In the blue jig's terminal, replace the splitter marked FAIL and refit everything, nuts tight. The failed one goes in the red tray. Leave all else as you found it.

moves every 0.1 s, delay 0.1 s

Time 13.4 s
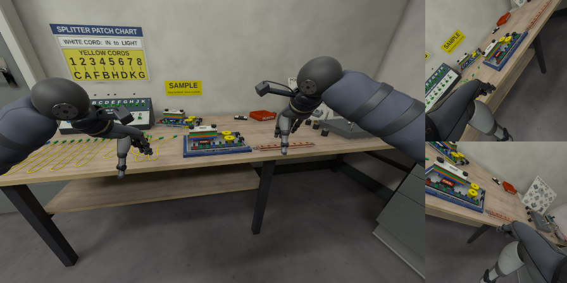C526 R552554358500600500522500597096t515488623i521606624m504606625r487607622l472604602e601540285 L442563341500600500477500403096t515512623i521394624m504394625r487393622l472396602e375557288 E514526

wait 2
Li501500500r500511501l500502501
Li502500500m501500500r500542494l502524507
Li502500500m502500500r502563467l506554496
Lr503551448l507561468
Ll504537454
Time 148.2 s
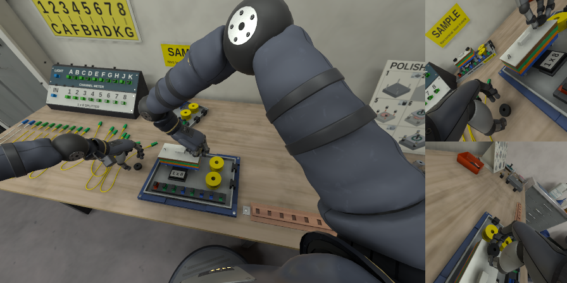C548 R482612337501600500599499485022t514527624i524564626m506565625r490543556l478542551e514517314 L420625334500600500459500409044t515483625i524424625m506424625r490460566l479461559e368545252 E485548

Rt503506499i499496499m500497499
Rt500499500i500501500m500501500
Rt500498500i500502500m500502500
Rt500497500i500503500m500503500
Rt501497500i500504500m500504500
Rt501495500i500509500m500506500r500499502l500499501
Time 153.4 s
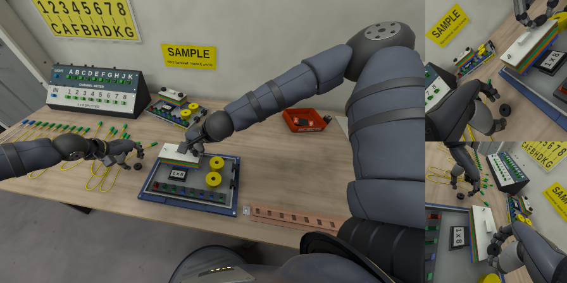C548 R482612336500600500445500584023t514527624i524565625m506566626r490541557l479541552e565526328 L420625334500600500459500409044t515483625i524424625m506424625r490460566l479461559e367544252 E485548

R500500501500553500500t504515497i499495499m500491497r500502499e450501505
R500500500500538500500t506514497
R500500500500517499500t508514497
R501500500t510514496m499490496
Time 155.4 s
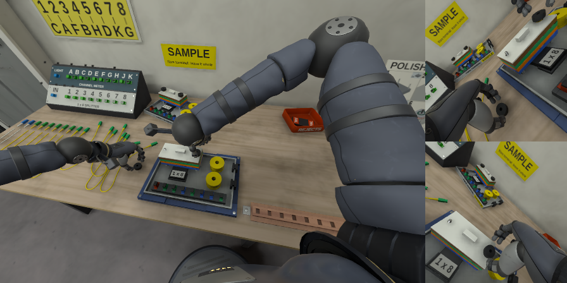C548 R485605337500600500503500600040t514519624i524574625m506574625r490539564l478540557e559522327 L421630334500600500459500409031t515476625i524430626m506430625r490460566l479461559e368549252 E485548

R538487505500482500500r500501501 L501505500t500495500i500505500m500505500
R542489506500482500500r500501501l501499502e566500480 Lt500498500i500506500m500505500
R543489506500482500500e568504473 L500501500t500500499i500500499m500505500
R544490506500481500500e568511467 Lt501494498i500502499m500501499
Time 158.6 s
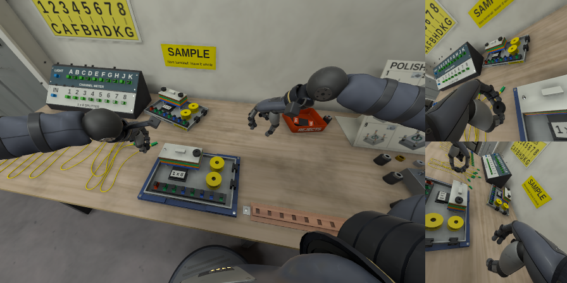C548 R539591346500600500428500570040t514519624i524574625m506574625r490540566l479539560e625546287 L439605338500600500529500404022t515472624i524434625m507435625r490457556l478458551e382537273 E485548

L528503506500483500500e533500532
L520506504500487500500
L512508503500491500500
L504506501500495500500
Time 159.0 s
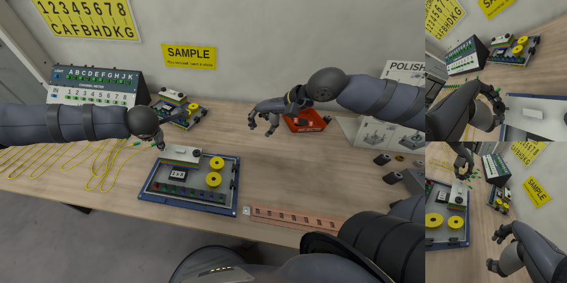C548 R539591346500600500428500570040t514519624i524574625m506574625r490540566l479539560e625546287 L450607341500600500549500413022t515472624i524434625m507435625r490457556l478458551e393538284 E485548

L501502500500498500500
hold
hold
hold
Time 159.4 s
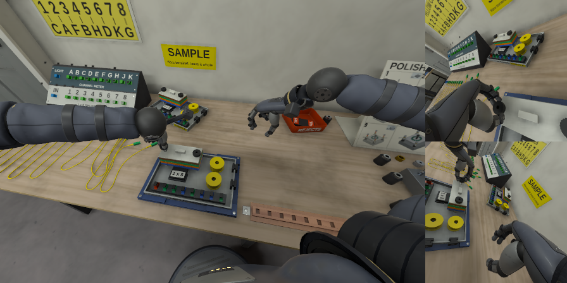C548 R539591346500600500428500570040t514519624i524574625m506574625r490540566l479539560e625546287 L451608341500600500552500414022t515472624i524434625m507435625r490457556l478458551e394538285 E485548

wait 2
L500501500
L500503500
L500505500
L500505500
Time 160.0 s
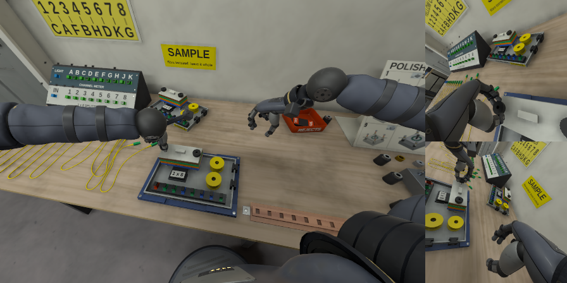C548 R539591346500600500428500570040t514519624i524574625m506574625r490540566l479539560e625546287 L451610341500600500552500414022t515472624i524434625m507435625r490457556l478458551e394539285 E485548

L500503500
hold
hold
L499503500
L499505500500504500500
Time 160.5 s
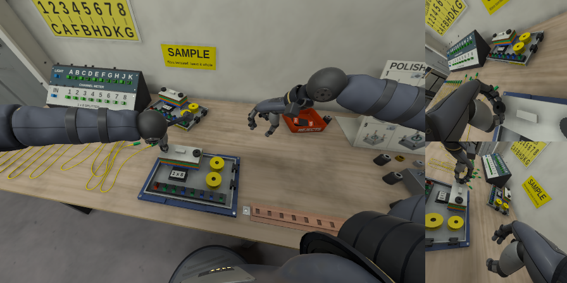C548 R539591346500600500428500570040t514519624i524574625m506574625r490540566l479539560e625546287 L451611342500600500552500414022t515472624i524434625m507435625r490457556l478458551e394540285 E485548

L500504500500523500500e483501487
L500502500500543500500e471498475
L499502499500552499500
L499503499500552499500e476495474
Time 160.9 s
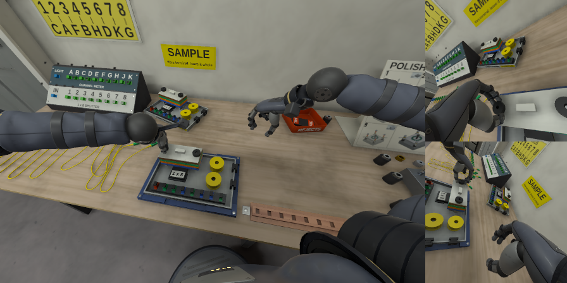C548 R539591346500600500428500570040t514519624i524574625m506574625r490540566l479539560e625546288 L451611342500600500512500401022t515472624i524435625m507435625r490457556l478458551e384539277 E485548

L500503499500545500500
L500502499500536500500
L500502500500531500500
L499502500500526499500
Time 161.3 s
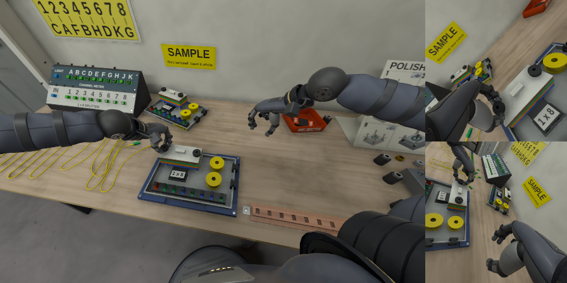C548 R539591346500600500428500570040t514519624i524574625m506574625r490540566l479539560e625546287 L451611342499600500451500413022t516472624i524435625m507435625r490457556l478458551e380537271 E485548

L499502500500515499500e499501499
hold
hold
L500502500
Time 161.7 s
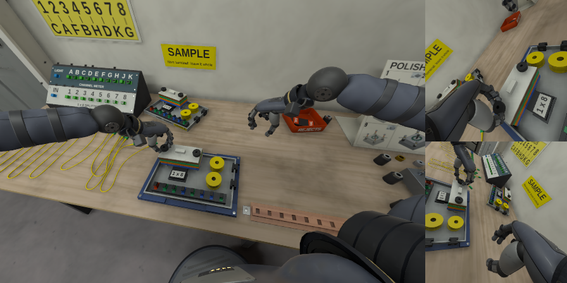C548 R539591346500600500428500570040t514519624i524574625m506574625r490540566l479539560e625546288 L451611342500600500436501423022t516472624i524435625m507435625r490457556l478458551e380537271 E485548

Lt500491498i499505499m500503499
Lt500498500i500501500m500501500
L501502501t500501500i500499500m500499500
L502502502t500502500i500498500m500498500
L503502503t500503500i500496500m500496500
L504502505t500504500i500494500m500495500r500501501l500500501
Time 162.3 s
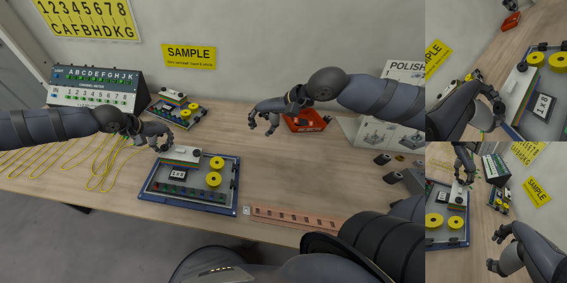C548 R539591346500600500428500570040t514519624i524574625m506574625r490540566l479539560e625546288 L451611342500600500436500423027t516475624i524433626m507434625r490457556l478458551e381537272 E485548

L504500507500499500500t500503500m500495500r500502504
L499500511500495500500t499501500r500501503l501502505
L496501514500492500500i499499500r500501506l501501503
L498501516500491500500i499500500l501503504
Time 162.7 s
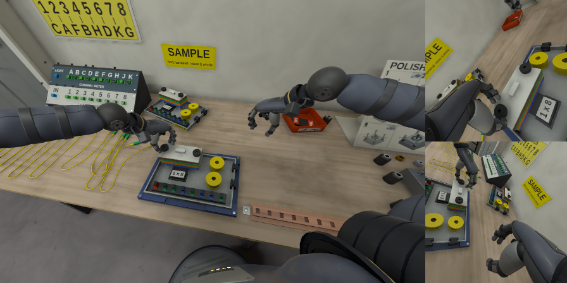C548 R539591346500600500428500570040t514519624i524574625m506574625r490540566l479539560e625546288 L451612346500600500440500420042t516484625i524427626m507428625r490458559l478460554e383537274 E485548

L502501516501490500500t499493499r500500504l501502503
L508500514501490500500t500492499r500500502
L512499509500490500500t502492499r500500502l500500502
L514499503500490500500t504493500
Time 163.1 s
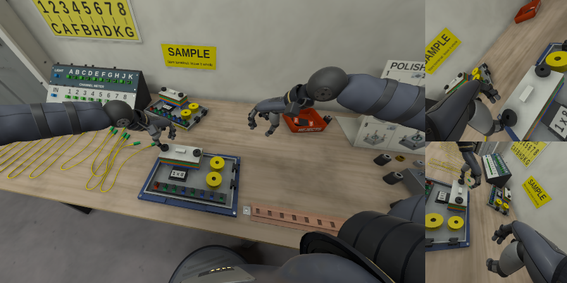C548 R539591346500600500428500570040t514519624i524574625m506574625r490540566l479539560e625546287 L453612352500600500452500412038t511480624i524428626m507428625r490459564l479462558e387536278 E485548

L512499497501490500500t505496500r500500502
L509500491501490500500t505499500r500501501l500499501
L505500487500490500500t505502501
L499501485500490500500t504506501e498496497
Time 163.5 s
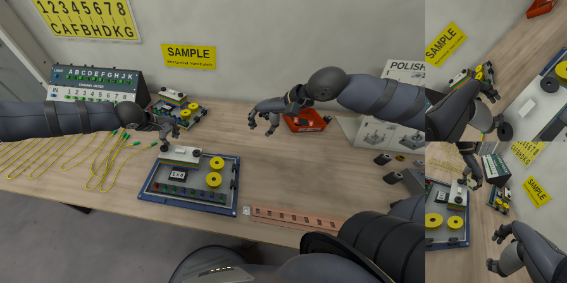C548 R539591346500600500428500570040t514519624i524574625m506574625r490540566l479539560e625546287 L457612350500600500465500406028t515471623i524428626m507428625r490460566l478461559e389535279 E485548

L493501486500489500500t501509502
L488501488500489500500t499510501
L484501493500490500500t496509501
L482501499500491500500t494507501
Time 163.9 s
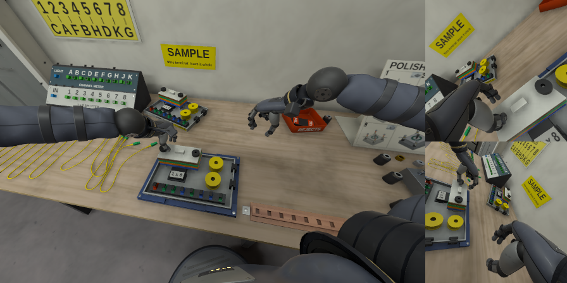C548 R539591346500600500428500570040t514519624i524574625m506574625r490540566l479539560e625546287 L454612345500600500480500402035t522477624i524428626m507428625r490460566l478461559e386535277 E485548

L482500504500490500500t492504500
L484500510500490500500t492500500
L490500514500490500500t494496499
L496500515500490500500t496493499
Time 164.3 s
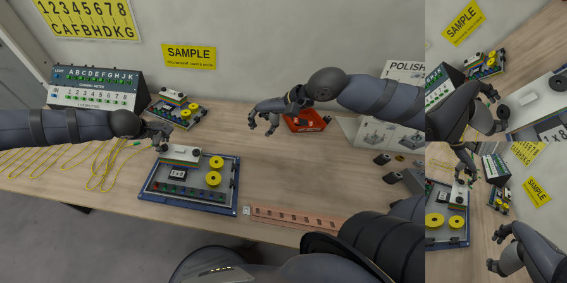C548 R539591346500600500428500570040t514519624i524574625m506574625r490540566l479539560e625546288 L447612347500600500495500400044t514487625i524428626m507428625r490460566l478461559e386535277 E485548

L502500514500491500500t499492499e512499511
L507500512500490500500t502492499e515497513
L510500507500490500500t503493500
L513500501500490500500t506495500
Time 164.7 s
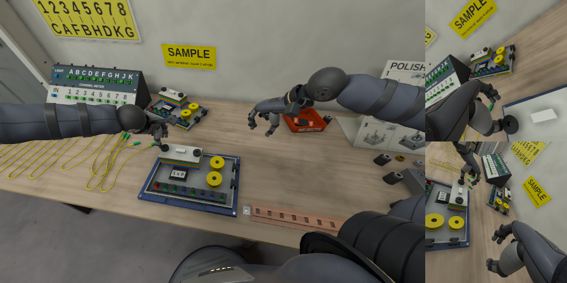C548 R539591346500600500428500570040t514519624i524574625m506574625r490540566l479539560e625546287 L448612353500600500510500401036t508479623i524428626m507428625r490460566l478461559e391535281 E485548

L513500495500490500500t507499501
L510501489500490500500t507503501
L506501485500490500500t505505501
L500501483500490501500t503508501
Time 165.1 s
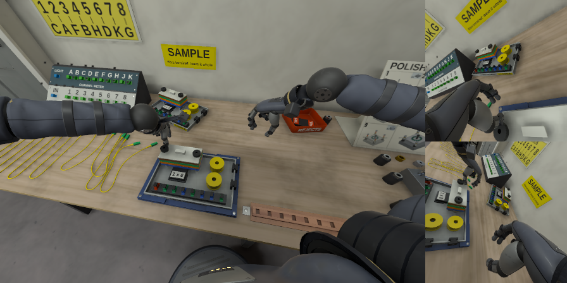C548 R539591346500600500428500570040t514519624i524574625m506574625r490540566l479539560e625546287 L452612351500600500525500403028t517471623i524428626m507428625r490460566l478461559e395535284 E485548

L494501483500491501500t499510502
L488501486500491500500t496510501
L484501490500490500500t493509501e495497495
L481501496500490500500t491504500
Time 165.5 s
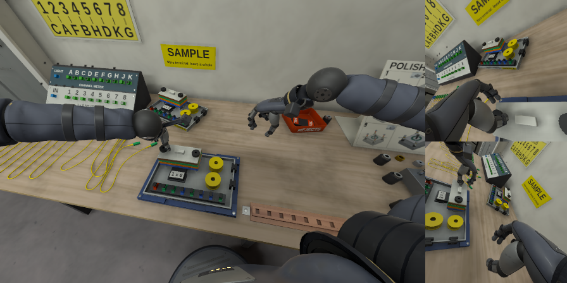C548 R539591346500600500428500570040t514519624i524574625m506574625r490540566l479539560e625546287 L450612345500600501539500408040t522482625i524428626m507428625r490460566l478461559e393534283 E485548

L482501503499490500500t491499500
L484501509499490501500t493494499
L490500512500490501500t496493499
L496500513500490500500t500491499
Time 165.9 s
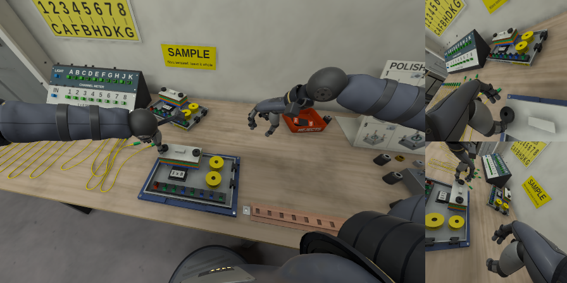C548 R539591346500600500428500570040t514519624i524574625m506574625r490540566l479539560e625546287 L443612346500600500552500415044t511486625i524428626m507428625r490460566l478461559e394535283 E485548

L502500512500491500500t503491500
L507500509500491500500t505494500
L511500506501490500500t506496500
L513500500500490500500t506500501
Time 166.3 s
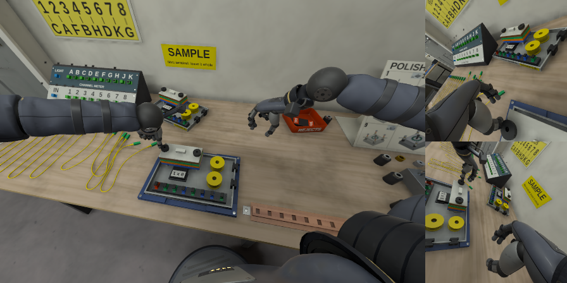C548 R539591346500600500428500570040t514519624i524574625m506574625r490540566l479539560e625546287 L444612351500600500564500423033t510475624i524428626m507428625r490460566l478461559e399536288 E485548

L513500494500490500500t506503501e516498509
L511501488500490500500t504506501
L508501484500490500500t502508501
L502501482499491500500t498509501
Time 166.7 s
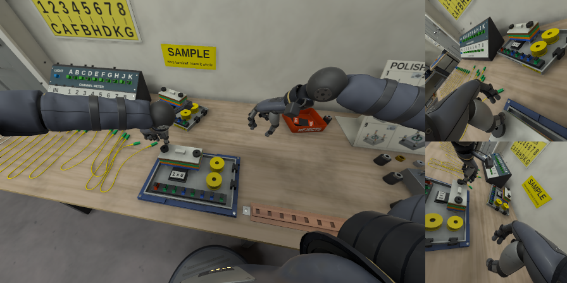C548 R539591346500600500428500570040t514519624i524574625m506574625r490540566l479539560e625546287 L448612348500600501575500434030t520472624i524428626m507428625r490460566l478461559e404535290 E485548

L499501482499492500500t495509501
L502501485t492508501
L505501490t491504500
L505500495500500500500t496499500
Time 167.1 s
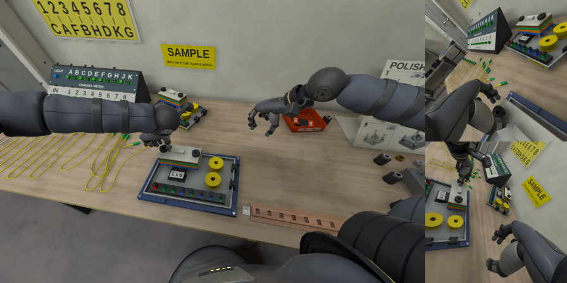C548 R539591346500600500428500570040t514519624i524574625m506574625r490540566l479539560e625546288 L450612342500600500581500441040t517483625i524428626m507428625r490460566l478461559e404535291 E485548

Lt499496500
L500500500
Lt501497500
hold
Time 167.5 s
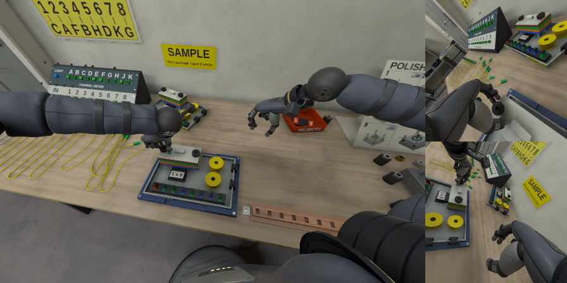C548 R539591346500600500428500570040t514519624i524574625m506574625r490540566l479539560e625546287 L451612342500600500581500441037t514480625i524428626m507428625r490460566l478461559e405535291 E485548

Lt501497500i500502500m500501501
Lt500493500i500505500m500504501
Li500505500
Lt500494500i500506500m500506500
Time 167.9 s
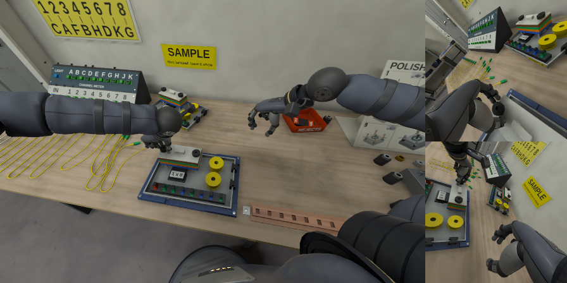C548 R539591346500600500428500570040t514519624i524574625m506574625r490540566l479539560e625546287 L451612342500600500581500441030t515475625i524431626m507430626r490460566l478461559e405535291 E485548

Lt500499500i500506500m500506500
Li500506500m500506500
Lt500495499i500501500m500502499
Lt501488497i500502499m499503498r500500499l501500499
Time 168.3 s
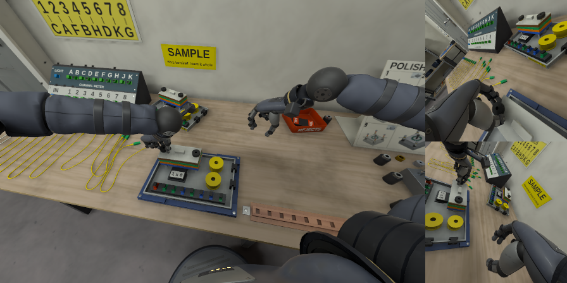C548 R539591346500600500428500570040t514519624i524574625m506574625r490540566l479539560e625546287 L450612342500600500581500441025t515475625i524436626m507435626r490460566l478461559e405535291 E485548

Lt501483495i499504498m499505497r500500497l501500497
Lt502482495i499506498m499507497
Li499507498m500508497r500500497l501500497
Lr500500497l501499498
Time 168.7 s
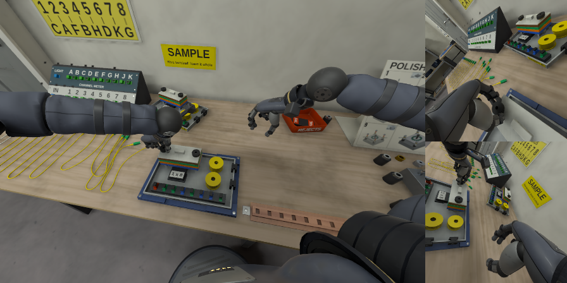C548 R539591346500600500428500570040t514519624i524574625m506574625r490540566l479539560e625546287 L451612342500600500581500441022t515472624i524435625m506434625r490460563l479461557e405535291 E485548

Ll501499498
Lt501484496r500500497l500500498
hold
Lr500499497l500500498
hold
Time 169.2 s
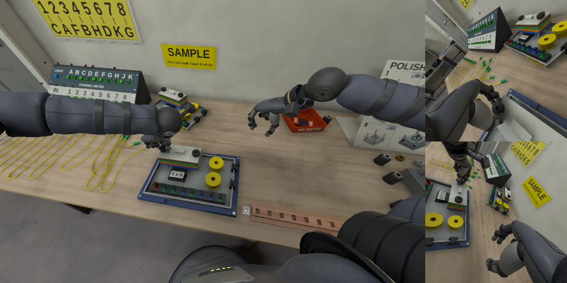C548 R539591346500600500428500570040t514519624i524574625m506574625r490540566l479539560e625546287 L451612342500600500581500441022t515472625i524436625m506434625r490460558l479460553e405535291 E485548

hold
L500500500500501500500r500499498l500499499
L500500500500516500500e490495493
L500500500500538500500
L499500499500552500500r500498499l500499499e463495474
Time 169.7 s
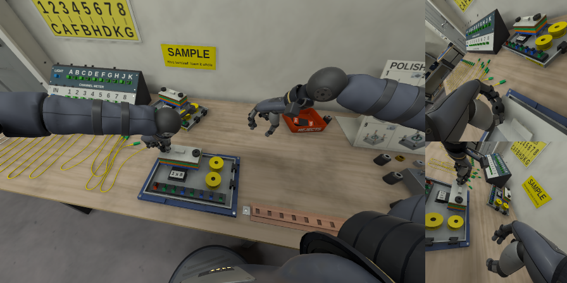C548 R539591346500600500428500570040t514519624i524574625m506574625r490540566l479539560e625546287 L451612342500600500569500428022t515472625i524436625m506434625r490459556l478459552e399534287 E485548

L499500499500555500500
L499500499500554500500e465500470
L500500500500552500500e474496474
L500500500500545499500e485490481
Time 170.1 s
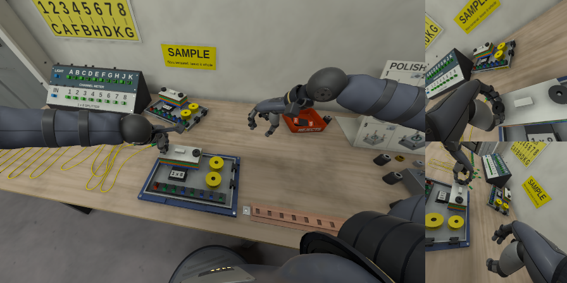C548 R539591346500600500428500570040t514519624i524574625m506574625r490540566l479539560e625546287 L451612342499600499496499400022t516472625i524435625m506434625r490457556l478458551e386533275 E485548

L499500500500535499500
L500500500500529499500
L500500500500527499500
L500499501501522500500
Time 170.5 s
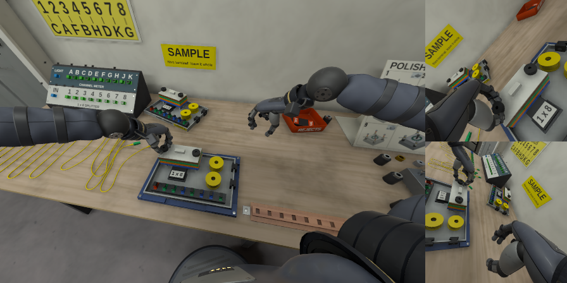C548 R539591346500600500428500570040t514519624i524574625m506574625r490540566l479539560e625546287 L451612342500600499447499415022t516472625i524435625m506434625r490457556l478458551e383531272 E485548

L500499500501511500500
hold
L500500500500501500500t499485496i498508498
hold
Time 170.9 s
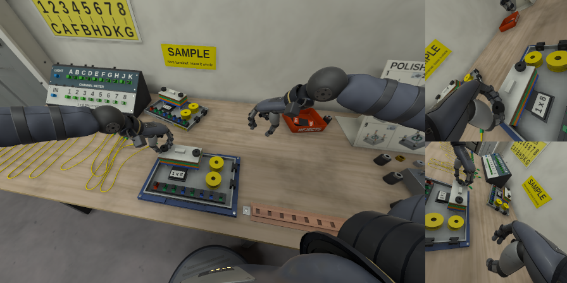C548 R539591346500600500428500570040t514519624i524574625m506574625r490540566l479539560e625546287 L451612342500600500435500424022t516472625i524435625m506434625r490457556l478458551e382533272 E485548

hold
hold
L500500500500512500500e493520499
L500500500500524500500e488540498
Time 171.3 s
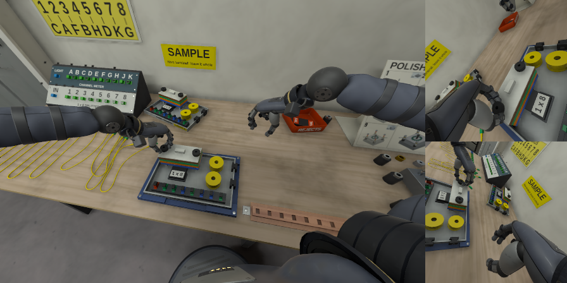C548 R539591346500600500428500570040t514519624i524574625m506574625r490540566l479539560e625546287 L451612342500600500429500429022t515472625i523435626m506434625r490457556l478458551e381536272 E485548

L499500500500529500500e492545501
L499500500500533500500e499546505
L499500500500540500500e510542513
L500500500500542500500
